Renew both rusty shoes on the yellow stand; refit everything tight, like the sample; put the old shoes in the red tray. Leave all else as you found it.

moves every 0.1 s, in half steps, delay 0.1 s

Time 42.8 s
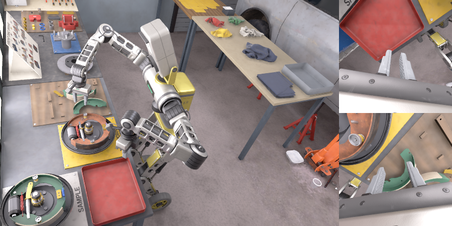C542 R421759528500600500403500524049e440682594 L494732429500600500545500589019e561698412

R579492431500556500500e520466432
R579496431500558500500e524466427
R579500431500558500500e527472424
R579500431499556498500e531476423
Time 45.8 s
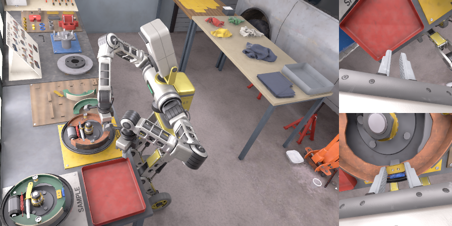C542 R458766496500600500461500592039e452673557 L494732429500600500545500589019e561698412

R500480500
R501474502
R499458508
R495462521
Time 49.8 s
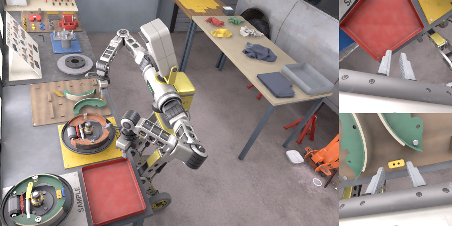C542 R440779578500600500461500592049e461711646 L494732429500600500545500589019e561698412

R524456407e429452421
R527464400e429446408
R528468399e438450399
R530468397
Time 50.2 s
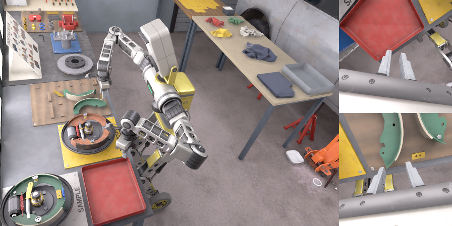C542 R445768559500600500461500592045e447702630 L494732429500600500545500589019e561698412

R530468397
R528468399
R527470397
R529474396e489472388
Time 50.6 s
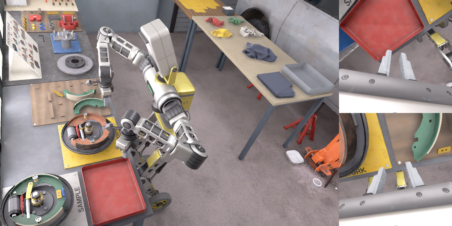C542 R451761537500600500461500592045e437693607 L494732429500600500545500589019e561698412

R530482395e497476386
R530490395
R529498396
R527506400
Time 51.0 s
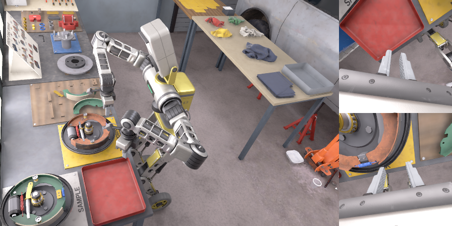C542 R458757514500600500461500592045e436689582 L494732429500600500545500589019e561698412

R521522426
R511536457
R503538483
R499530496
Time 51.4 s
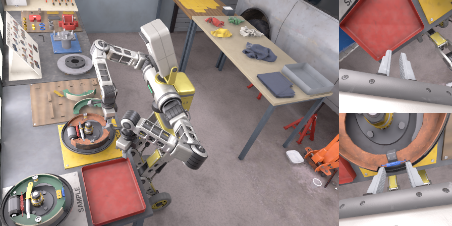C542 R462761498500600500461500592045e439691564 L494732429500600500545500589019e561698412

R500518500
hold
hold
hold
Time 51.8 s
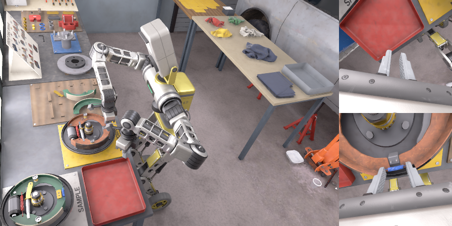C542 R462766497500600500461500592045e438694563 L494732429500600500545500589019e561698412

R498500501500500500460
R498500501500500500460
R500500500500500500467
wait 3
R500492500
R500486500
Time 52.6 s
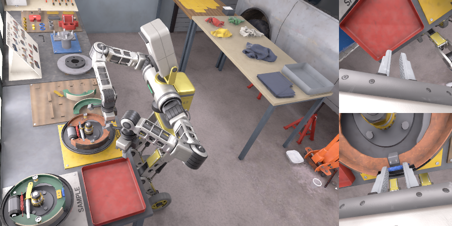C542 R462765497500600500461500592033e438694563 L494732429500600500545500589019e561698412

R500480500
R498480501
R494466502
R486452508
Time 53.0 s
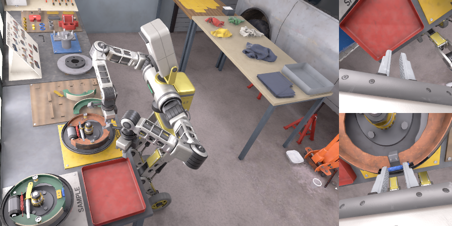C542 R462762497500600500461500592033e438692564 L494732429500600500545500589019e561698412

R457458529
R426476548
R410490557
R407498559
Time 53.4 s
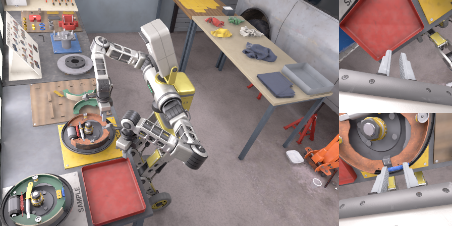C542 R453754503500600500461500592033e437690573 L494732429500600500545500589019e561698412

R407500559
R405502560
R407506559e498510556
R409510558
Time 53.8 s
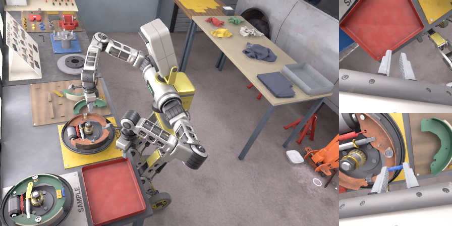C542 R433754516500600500461501592033e435693588 L494732429500600500545500589019e561698412

R409514558
R409522558
R409526558
R409526558
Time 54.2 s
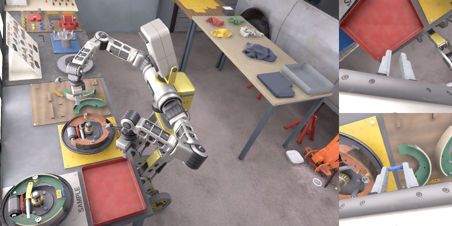C542 R413757529501600500461501592033e434697598 L494732429500600500545500589019e561698412

R410526557
R410526557
R410526557
R410526557
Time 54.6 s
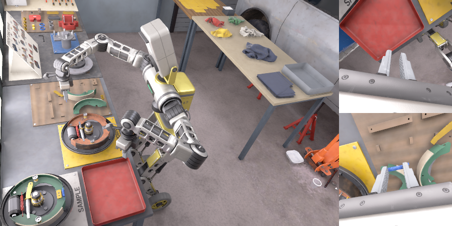C542 R393763542501600500461500592033e434702601 L494732429500600500545500589019e561698412

R410526557
R414526554
R424528545
R435532537
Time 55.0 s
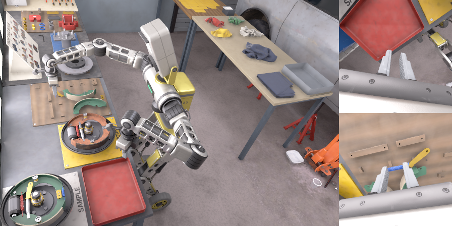C542 R374768555501600500461501592033e432708596 L494732429500600500545500589019e561698412

R449536529
R472540515
R491538501
R498522497
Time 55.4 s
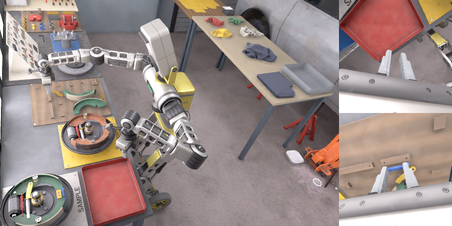C542 R363776561501600500461501592033e431716584 L494732429500600500545500589019e561698412

hold
hold
hold
hold
R500500500
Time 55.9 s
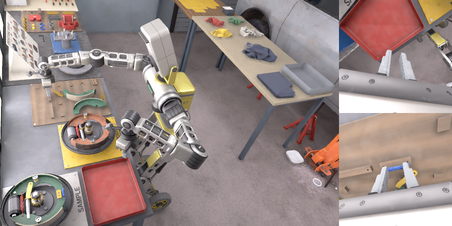C542 R363779561500600500461500592033e431717583 L494732429500600500545500589019e561698412

R500504500
R500508500
R502510499
R502508499
R501508502
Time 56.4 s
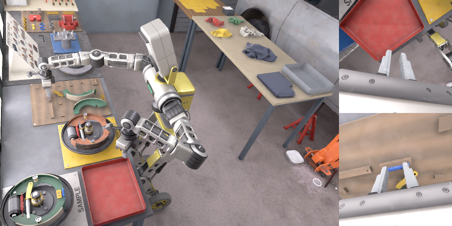C542 R363780561500600500461500592033e431718583 L494732429500600500545500589019e561698412

R500508503500500503500
R498510501499500506500
R500508500496500508500
R502508499496500508500
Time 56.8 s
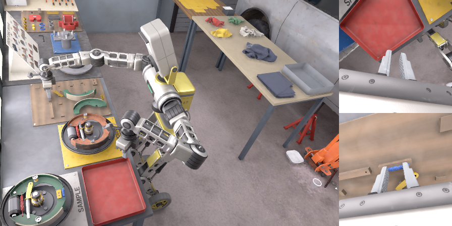C542 R363782561498600500461500592033e431718586 L494732429500600500545500589019e561698412

R501506502497500507500
R500502500498500504500
hold
hold
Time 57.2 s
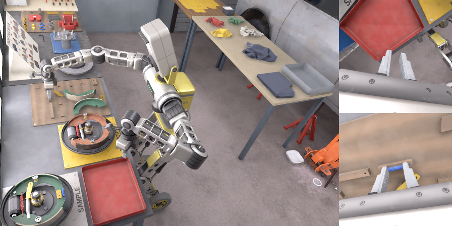C542 R363783561493600497461500592033e431717593 L494732429500600500545500589019e561698412

R500500500500500500512
hold
hold
hold
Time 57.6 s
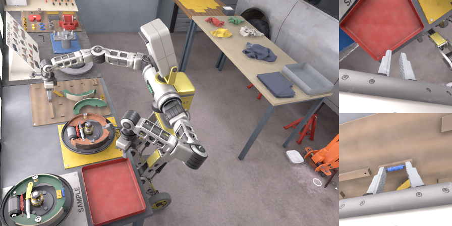C542 R363783561493600497461500592045e431717593 L494732429500600500545500589019e561698412

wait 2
R500492500
R500480497
R509460489
R521446475500500500530
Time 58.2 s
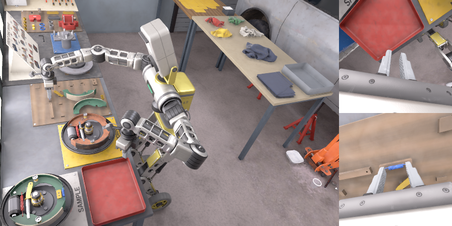C542 R364780561493600497461500592045e431716593 L494732429500600500545500589019e561698412

R539448452502500499500e504456509
R556460430500500497500e503460500
R565468419500500497500e501474494
R567470418500500497500e500476483
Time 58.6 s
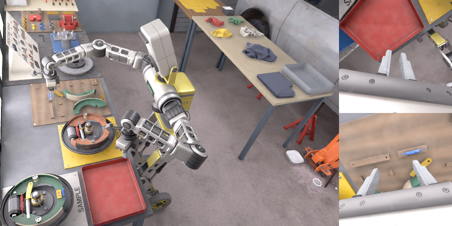C542 R373770549494600498461500592075e432708595 L494732429500600500545500589019e561698412

R567472418500500497500e500474473
R567472418500500497500e501480470
R567470418500500497500
R565472419500500497500
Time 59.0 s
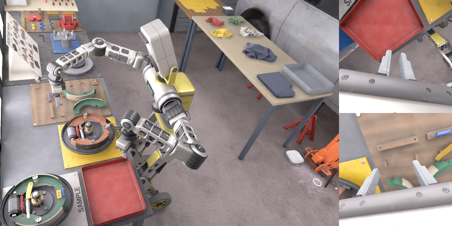C542 R388764531495600498461500592075e432703591 L494732429500600500545500589019e561698412

R566472416500500497500
R567472418500500497500
R567472418
R567474418500500497500
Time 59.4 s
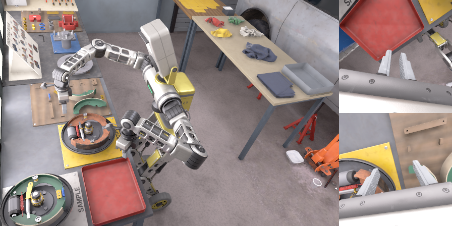C542 R402758513497600499461500592075e433699581 L494732429500600500545500589019e561698412

R567476418
R566476416500500497500
R567476418
R563484420500500497500
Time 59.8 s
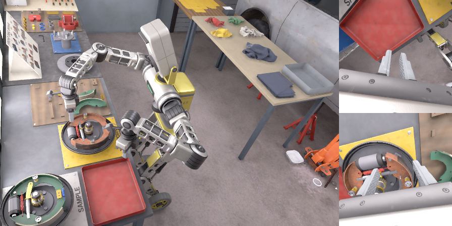C542 R416752495499600500461500592075e436696566 L494732429500600500545500589019e561698412

R552510436
R536538454
R516554478
R505556494
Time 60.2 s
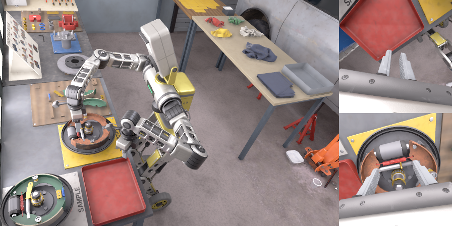C542 R426756482500600500461500592075e441698553 L494732429500600500545500589019e561698412

R500546500
R498534501
R500518500
R500506500
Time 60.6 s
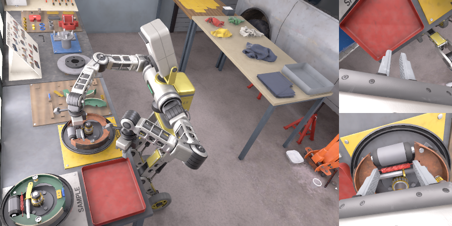C542 R427765482500600500461500592075e440703553 L494732429500600500545500589019e561698412

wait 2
R500500500500500500460
R500500500500500500460
R500500500500500500460
R500498500500500500490
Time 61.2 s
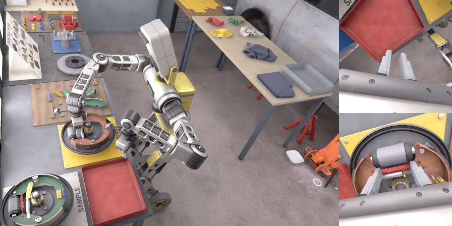C542 R427765482500600500461500592063e440703553 L494732429500600500545500589019e561698412

R500498500500500500490
R500500500500500500490
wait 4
R500492500
R500486500
R500478500
R500480500
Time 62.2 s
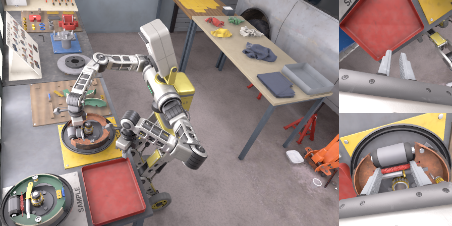C542 R426764482500600500461500592063e440702553 L494732429500600500545500589019e561698412

R500466500
R498450504
R478448521e500468517
R456460541
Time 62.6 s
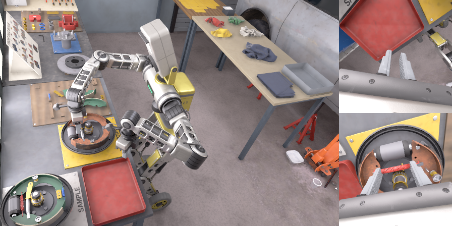C542 R426757482500600500461500592063e441699553 L494732429500600500545500589019e561698412

R437482560
R430502570
R425514574
R425520574
